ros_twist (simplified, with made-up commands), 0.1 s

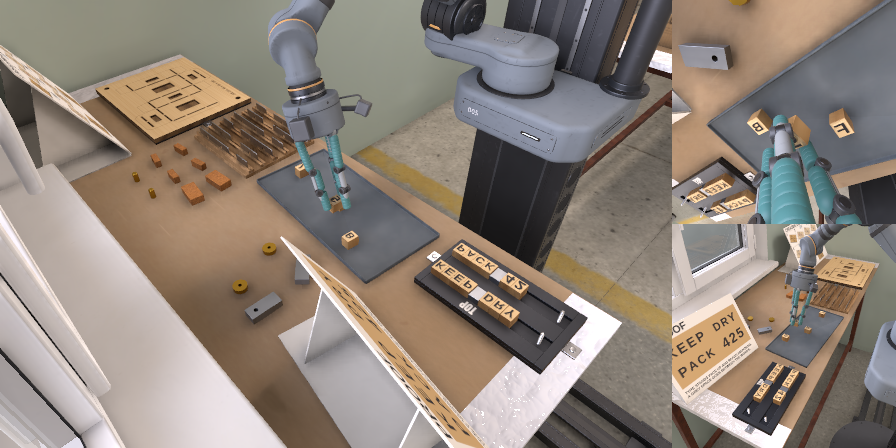R 483 -85 876, 2 36 -93, 1 -93 -36, 31. Base. Camera 948 442 1474, -48 -55 -69, -74 68 -3

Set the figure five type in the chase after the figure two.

twist: {linear: {x: -0.064, y: 0.228, z: 0.002}, angular: {x: -0.50, y: -0.03, z: 0.46}}
gripper: {position: 0.026}
cmd_vel: {linear: {x: 0.000, y: 0.000}, angular: {z: 0.00}}
